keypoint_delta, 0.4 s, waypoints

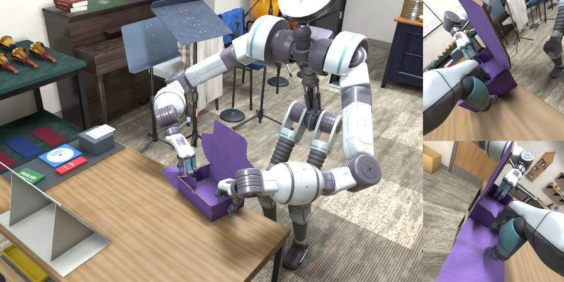R -82 1008 1390, 2 99 -13, 51 -13 -85, 58, tips 21 18 153, 30 97 154, 6 97 155. L 87 1012 1185, -4 100 7, 52 8 -85, 3, tips 22 -49 151, 30 -73 153, 6 -72 152. Base. Camera 1841, 1 52 85, 100 -2 0

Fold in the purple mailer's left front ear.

R524501446455492496473504496t500501500i500500500m500501500 L499513501499501503504502495t501481493i500514495m500506498 B500500500
